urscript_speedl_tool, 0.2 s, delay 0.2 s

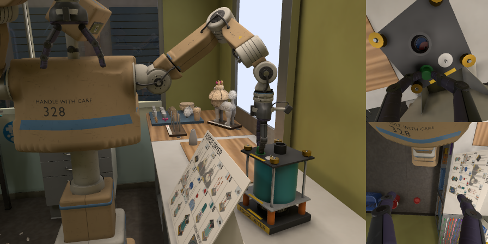R -287 52 823, 0 100 0, 99 0 17, 126, tips 0 -74 146, 0 74 147. L 239 331 928, -1 100 1, -9 1 -100, 15, tips 0 15 145, 0 -17 145. Base. Camera 576, 0 26 97, 100 2 0

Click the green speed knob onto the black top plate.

speedl(in_tool([0.000, 0.000, 0.000, 0.00, 0.00, 0.00]), a=5) # right
rq_move(0) # right
set_thumb([0.000, 0.000, 0.000]) # right
set_index([0.000, 0.000, 0.000]) # right
speedl(in_tool([0.001, -0.003, -0.006, 0.00, 0.00, 0.00]), a=5) # left
rq_move(204) # left
set_thumb([0.000, 0.016, 0.001]) # left
set_index([0.000, -0.010, 0.002]) # left
set_base([0.000, 0.000, 0.00])
